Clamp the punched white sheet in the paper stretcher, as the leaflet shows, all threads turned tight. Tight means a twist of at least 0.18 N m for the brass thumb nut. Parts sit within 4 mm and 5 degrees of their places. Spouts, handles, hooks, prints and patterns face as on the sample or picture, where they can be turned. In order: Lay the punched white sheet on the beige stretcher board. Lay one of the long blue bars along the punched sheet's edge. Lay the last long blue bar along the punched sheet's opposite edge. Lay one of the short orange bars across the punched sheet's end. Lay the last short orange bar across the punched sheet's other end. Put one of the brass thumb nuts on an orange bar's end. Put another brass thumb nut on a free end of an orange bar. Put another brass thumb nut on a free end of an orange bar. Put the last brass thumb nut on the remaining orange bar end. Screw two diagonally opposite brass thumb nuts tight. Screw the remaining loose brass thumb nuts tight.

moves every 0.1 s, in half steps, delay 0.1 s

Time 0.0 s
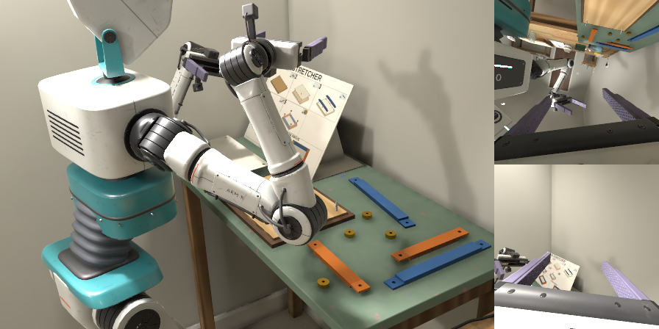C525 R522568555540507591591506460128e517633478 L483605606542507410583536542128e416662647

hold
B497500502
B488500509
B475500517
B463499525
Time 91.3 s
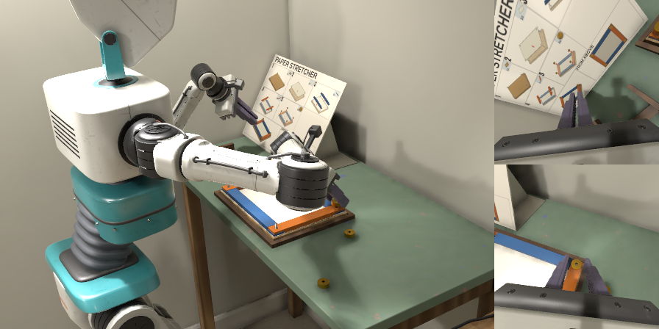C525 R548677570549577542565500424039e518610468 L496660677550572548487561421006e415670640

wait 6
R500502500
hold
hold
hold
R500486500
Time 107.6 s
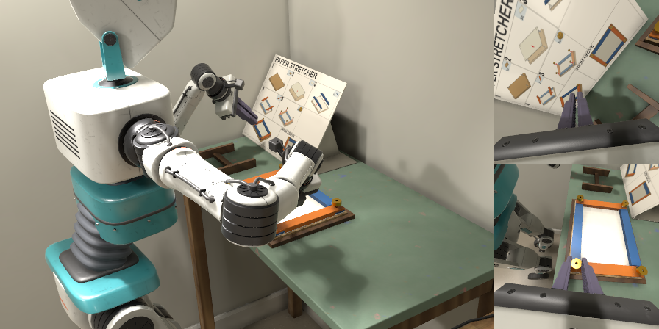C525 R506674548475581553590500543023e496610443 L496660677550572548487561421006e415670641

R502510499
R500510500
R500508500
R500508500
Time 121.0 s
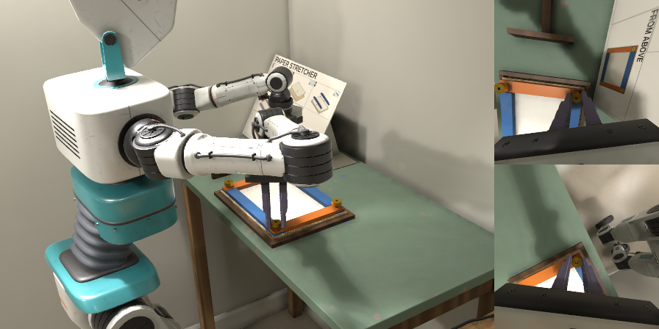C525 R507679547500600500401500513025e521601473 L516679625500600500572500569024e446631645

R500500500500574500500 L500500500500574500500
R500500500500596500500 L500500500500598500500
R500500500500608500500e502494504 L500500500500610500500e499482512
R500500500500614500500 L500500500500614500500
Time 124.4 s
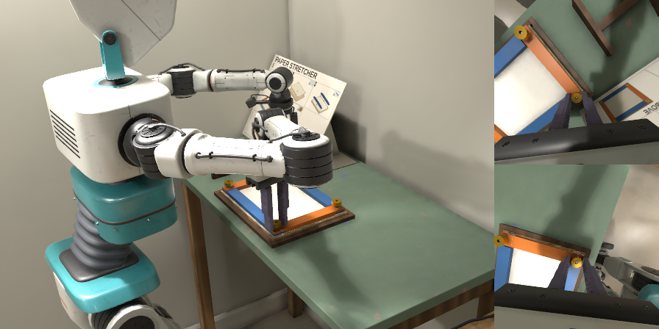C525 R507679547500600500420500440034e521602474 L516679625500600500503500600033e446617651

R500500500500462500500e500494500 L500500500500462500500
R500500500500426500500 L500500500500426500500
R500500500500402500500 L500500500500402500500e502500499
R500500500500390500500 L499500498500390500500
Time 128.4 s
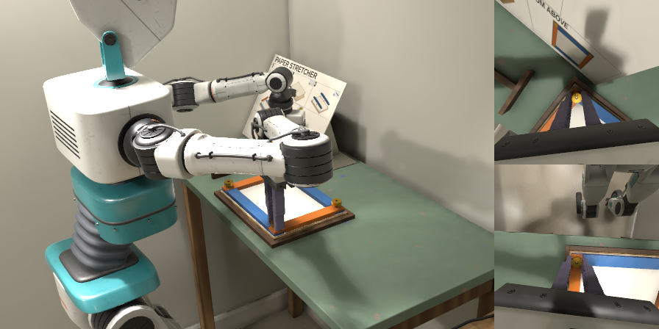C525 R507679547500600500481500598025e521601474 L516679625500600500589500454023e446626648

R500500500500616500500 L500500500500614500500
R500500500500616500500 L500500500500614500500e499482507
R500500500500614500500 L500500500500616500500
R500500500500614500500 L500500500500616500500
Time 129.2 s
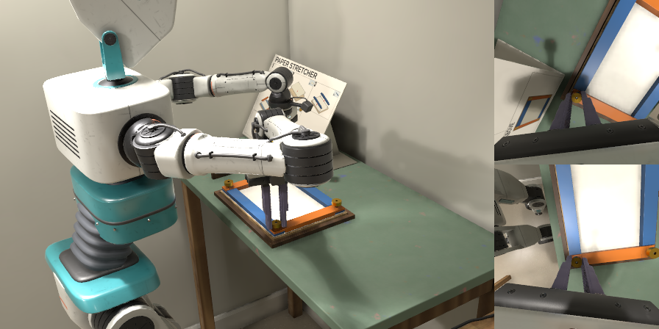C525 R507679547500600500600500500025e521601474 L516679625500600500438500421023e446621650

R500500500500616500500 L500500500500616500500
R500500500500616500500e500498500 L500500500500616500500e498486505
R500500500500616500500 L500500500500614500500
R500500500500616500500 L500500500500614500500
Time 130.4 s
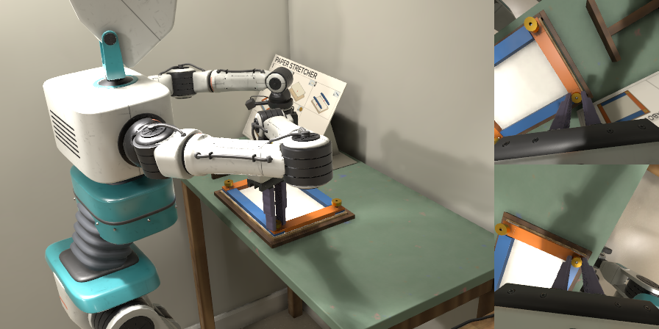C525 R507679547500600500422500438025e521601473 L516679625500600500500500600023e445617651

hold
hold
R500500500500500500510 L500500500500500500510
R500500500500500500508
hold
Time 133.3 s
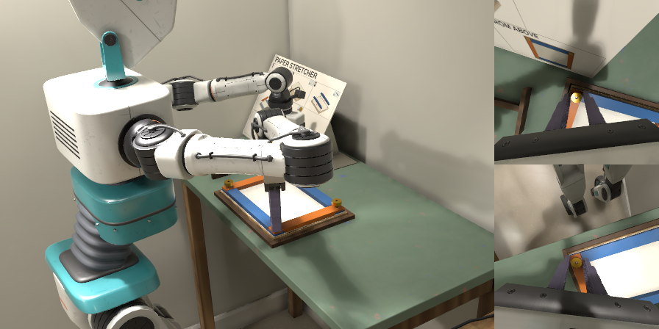C525 R507679547500600500475500597033e521601474 L516679625500600500591500459033e446627648

R500500500500386500500 L500500500500384500500
R500500500500386500500 L500500500500386500500
R500500500500396500500e499494498 L500502500500396500500
R500500500500412500485 L500500500500412500484
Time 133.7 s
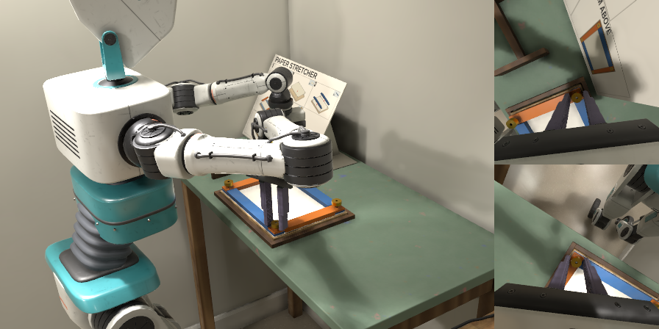C525 R507680547500600500410500544033e521601473 L516679625500600500590500543033e446630646

R500500500500448500500 L500500500500448500500
R500500500500482500500
L500500500500498500500
R500500500
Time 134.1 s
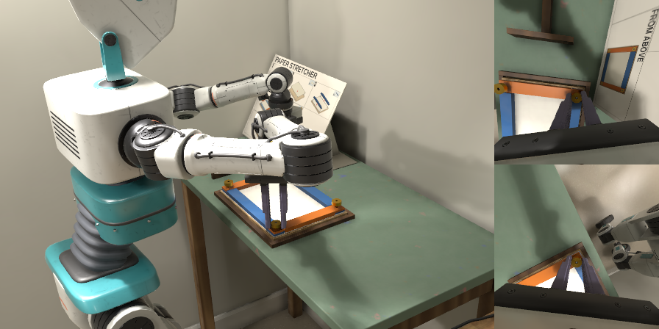C525 R507680547500600500401500513025e521601473 L516679625500600500572500570023e446631646

hold
R500500500500506500492 L500500500500506500500
R500500500500538500500 L500500500500538500500
R500500500500574500500 L500500500500574500500e498486510
R500500500500598500500 L500500500500598500500
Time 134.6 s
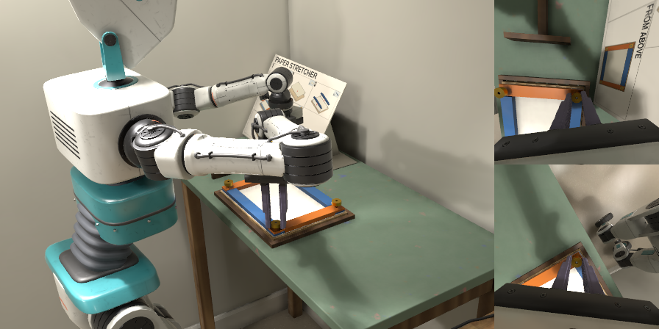C525 R507680547500600500405500532025e521601473 L516679625500600500584500554023e446629647

R500500500500610500500 L500500500500610500500
R500500500500614500500e501498502 L500500500500614500500
R500500500500614500500 L500500500500614500500
R500500500500616500500 L500500500500616500500
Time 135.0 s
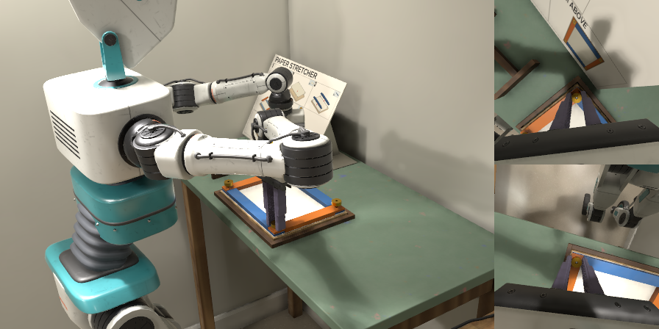C525 R507680547500600500460500592025e521601474 L516679625500600500597500474023e446626648

R500500500500616500500e500496500 L500500500500616500500
R500500500500614500500 L500500500500614500500
R500500500500614500500 L500500500500614500500e499484507
R500500500500616500500 L500500500500616500500
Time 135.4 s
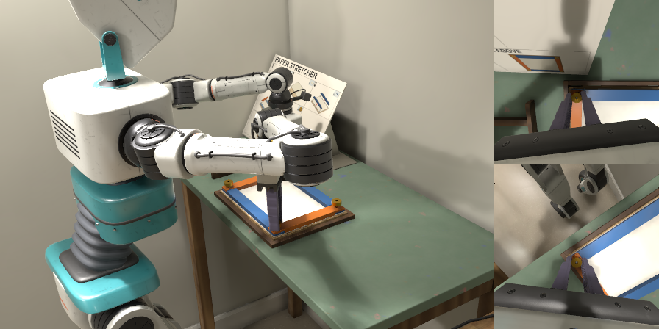C525 R507680547500600500545500589025e521601474 L516680625500600500542500409023e446623649

R500500500500616500500 L500500500500616500500
R500500500500616500500e500498500 L500500500500616500500
R500500500500616500500 L500500500500616500500
R500500500500614500500 L500500500500614500500
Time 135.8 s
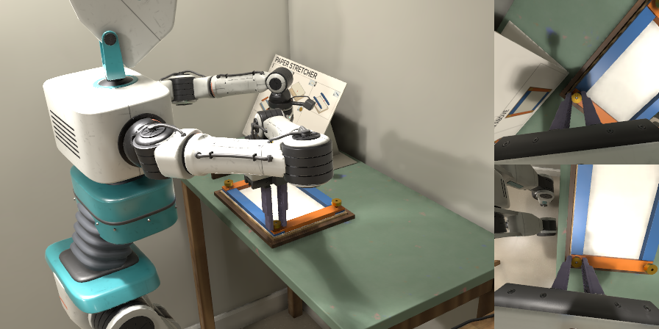C525 R507680547500600500598500522025e521601474 L516680625500600500456500410023e446621650

R500500500500614500500e499498498 L500500500500614500500e500484504
R500500500500616500500 L500500500500616500500
R500500500500616500500 L500500500500616500500
R500500500500616500500 L500500500500614500500
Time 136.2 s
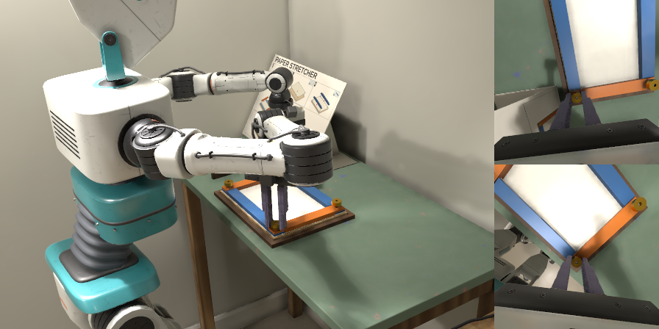C525 R507680547500600500579500439025e521602474 L516680625500600500403500476023e446619651

R500500500500614500500e499494498 L500500500500614500500
R500500500500614500500 L500500500500616500500
R500500500500616500500 L500500500500616500500
R500500500500616500500 L500500500500616500500e499488503
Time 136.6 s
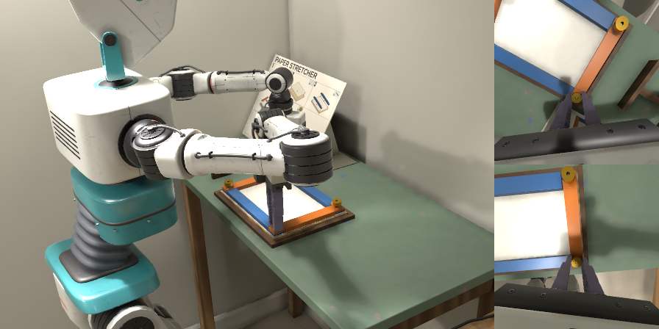C525 R507680547500600500504500400025e521601474 L516680625500600500419500559023e446618651

R500500500500614500500 L500500500500614500500
R500500500500604500500 L500500500500604500500
R500500500500588500500 L500500500500588500500
R500500500500552500500 L500500500500552500500
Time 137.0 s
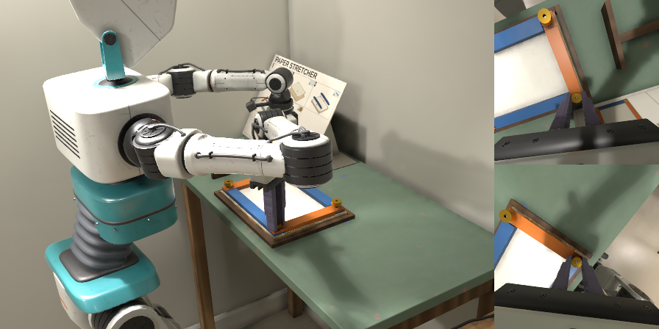C525 R507680547500600500430500429025e521602473 L516680625500600500488500599023e445617651

R500500500500518500500 L500500500500518500500
hold
hold
R500500500500500500510 L500500500500500500510
R500500500500500500508
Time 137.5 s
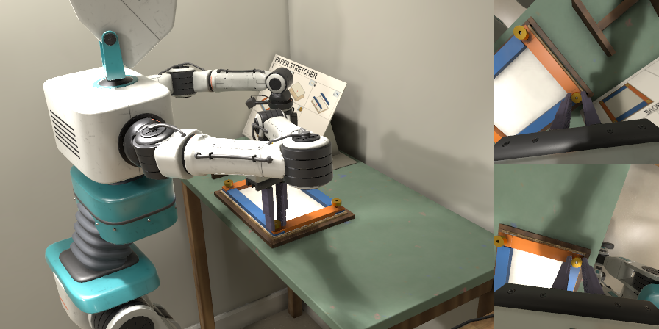C525 R507680547500600500420500440025e521602473 L516680625500600500503500600023e445617651

hold
hold
hold
hold
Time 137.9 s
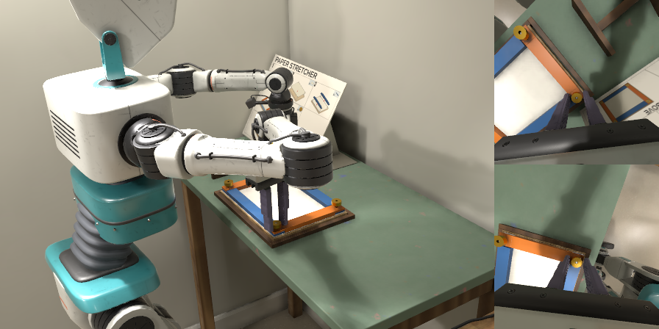C525 R507680547500600500420500440033e521602473 L516680625500600500503500600033e446617651

R500500500500494500500e500492504 L500500500500494500500
R500500500500462500500 L500500500500462500500
R500500500500426500500 L500500500500426500500e500500500
R500500500500402500500 L500500500500402500500
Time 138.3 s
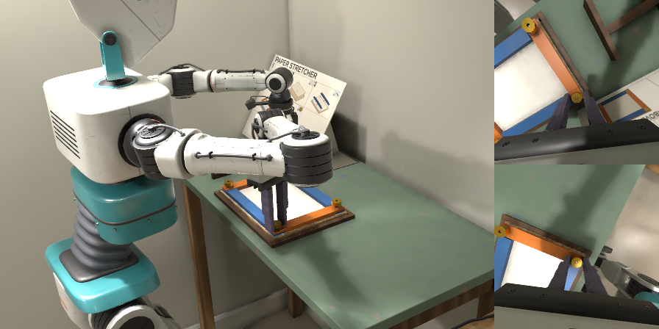C525 R507680547500600500440500420033e521601474 L516680625500600500475500597033e446617651

R500500500500390500500 L500500500500390500500
R500500500500384500500e500494500 L500502500500384500500
R500500500500384500500 L500500500500384500500e500502500
R500500500500384500500 L500500500500384500500
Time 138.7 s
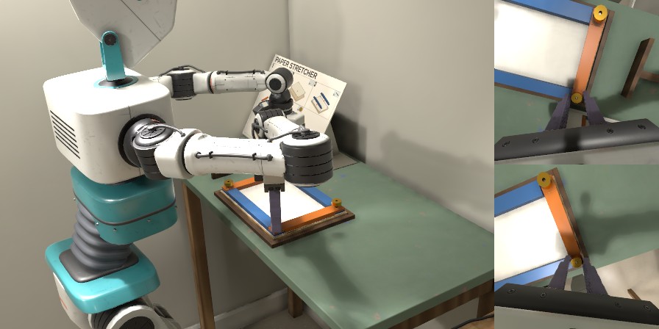C525 R507680547500600500522500402033e521601474 L516680625500600500410500544033e445618651

R500500500500384500500 L500500500500384500500
R500500500500384500500 L500500500500384500500
R500500500500384500500 L500500500500384500500
R500500500500384500500e499496498 L500500500500384500500e501504497
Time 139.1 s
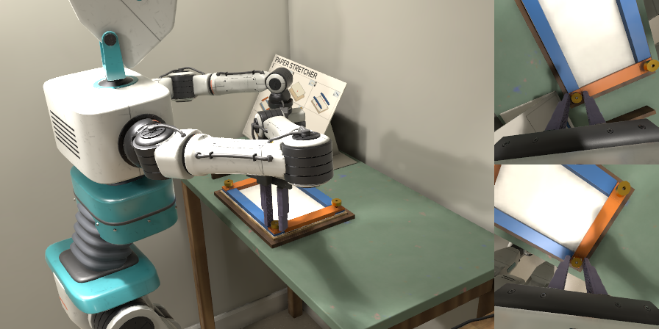C525 R507680547500600500589500455033e521602474 L516680625500600500409500458033e445620651

R500500500500384500500 L500500500500384500500
R500500500500384500500 L500500500500384500500
R500500500500386500500e499498498 L499500498500386500500
R500500500501386502500 L500500500500386500500
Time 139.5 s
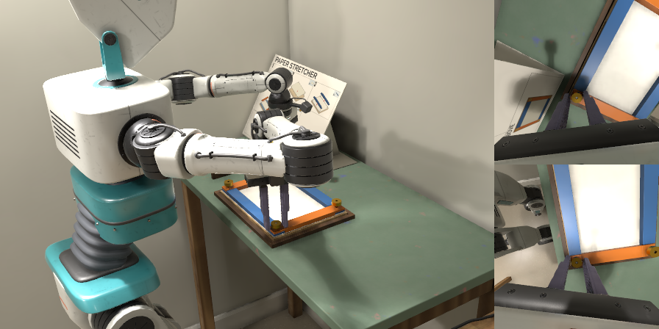C525 R507680547500600500591500540033e521601474 L516680625500600500475500403033e445622650

R500500500500384500500 L500500500500384500500e501504497
R500500500500384500500 L500500500498384501500
R500500500500384500500 L500500500498384501500
R500500500500384500500e500496504 L500500500500384500500
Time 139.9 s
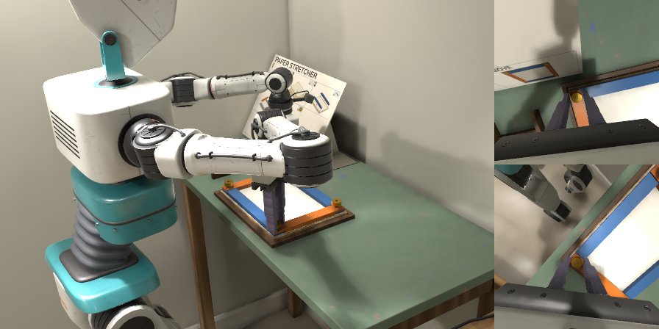C525 R507680547500600500527500596033e521602473 L516680625500600500559500419033e446624649

R500500500500384500500 L500500500500384500500
R500500500500384500500 L500500500500384500500
R502500499500384500500 L500502500500384500500e500510496
R502500499500384500500 L500500500500384500500
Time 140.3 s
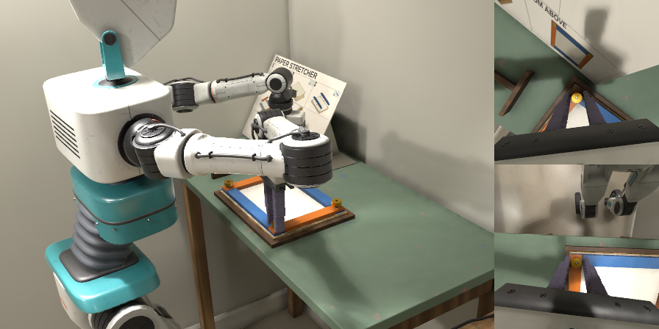C525 R507680547500600500442500582033e521602473 L516680625500600500600500494033e446627648

R500500500500386500500e500492504 L500500500500386500500
R500500500499396498500 L500500500500396500500
R500498500499412498485 L500500500500412500484
R500500500500446500500 L500500500500448500500
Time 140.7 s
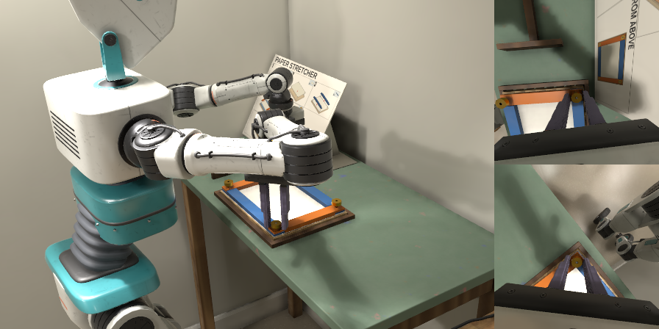C525 R507680547500600500402500517033e521601474 L516680625500600500575500566033e446630646

L500500500500482500500
hold
R500500500
hold
R500500500500506500492 L500500500500506500500
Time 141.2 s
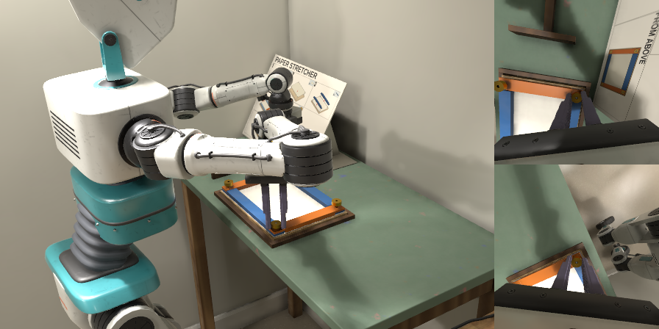C525 R507680547500600500400500509025e521601473 L516680625500600500569500572023e446631646

R500500500500538500500 L500500500500538500500
R500500500500572500500 L500500500500572500500e498486510
R500500500500596500500 L500500500500596500500
R500500500500608500500e500494500 L500500500500608500500
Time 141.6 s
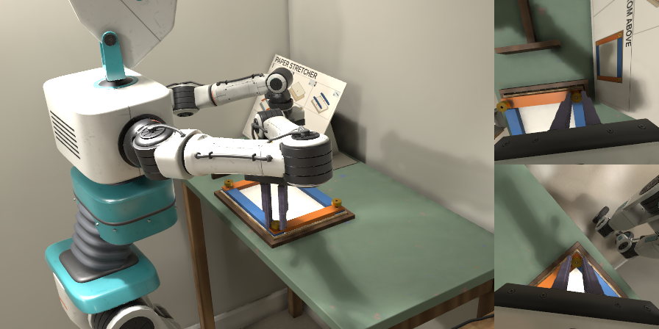C525 R507680547500600500416500554025e521602473 L516680625500600500595500532023e446628647

R500500500500612500500 L500500500500612500500
R500500500500612500500 L500500500500612500500
R500500500500612500500 L500500500500612500500
R500500500500614500500 L500500500500614500500e499484507
